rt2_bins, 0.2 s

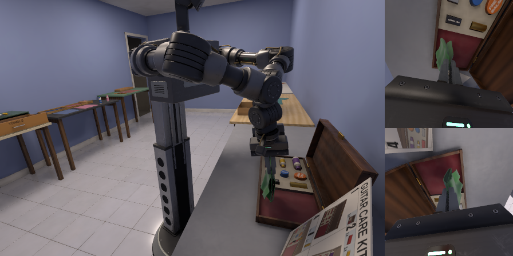R 560 -142 182, 8 19 -98, -91 -38 -15, 3. L 519 -46 183, 20 -8 -98, 91 38 15, 4. Base. Camera 776 -743 546, -65 69 -32, 74 67 -6

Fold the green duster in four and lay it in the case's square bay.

0 128 128 128 128 128 128 252 128 128 128 128 128 128 241 128 128 128
